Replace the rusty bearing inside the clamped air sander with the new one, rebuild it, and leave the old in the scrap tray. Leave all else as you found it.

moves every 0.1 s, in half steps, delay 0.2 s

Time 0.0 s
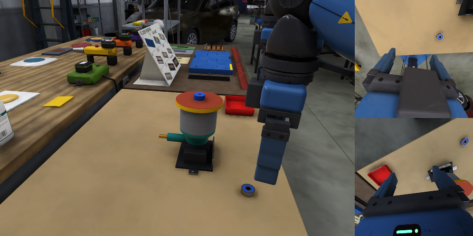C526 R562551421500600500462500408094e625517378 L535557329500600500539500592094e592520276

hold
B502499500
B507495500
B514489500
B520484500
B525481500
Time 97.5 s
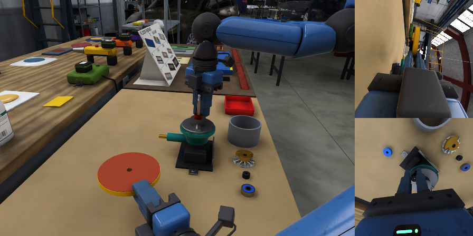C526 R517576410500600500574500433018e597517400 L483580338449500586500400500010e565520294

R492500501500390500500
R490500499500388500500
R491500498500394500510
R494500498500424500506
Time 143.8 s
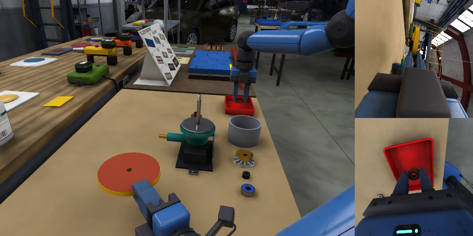C526 R563596482500600500599500485031e610517421 L482580338449500586500400500010e565520294

R500514500
hold
R500502500500500500510
R500500500500500500508
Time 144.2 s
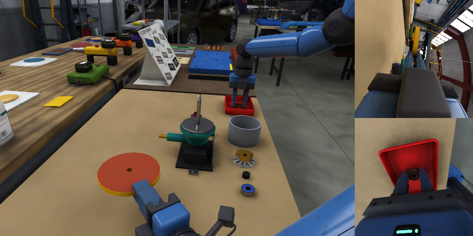C526 R563601482500600500599500485031e609516422 L482580338449500586500400500010e565520294

R500498500
hold
hold
hold
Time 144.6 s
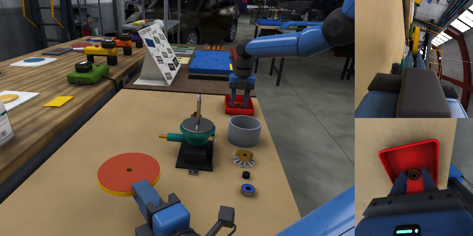C526 R563601483500600500599500485041e609516423 L482580338449500586500400500010e565520294

hold
hold
R501482498
R501460498
R500436494
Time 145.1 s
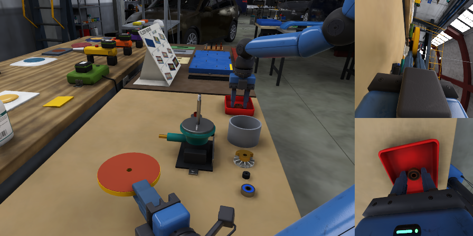C526 R563601483500600500599500485039e609516423 L482580338449500586500400500010e565520294

R497422485
R493436452
R488462422
R484484405
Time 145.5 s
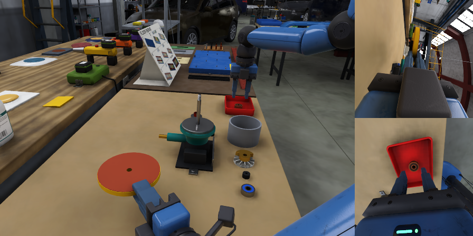C526 R563588481500600500599500485039e612518418 L482580338449500586500400500010e565520294

R482496398500500500503
R483500396
R483500399
R483500399
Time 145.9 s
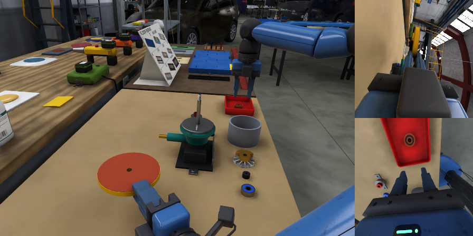C526 R560583461500600501599500485039e618521406 L482580338449500586500400500010e565520294

R482502398
R482502398
R483500399
R483500399
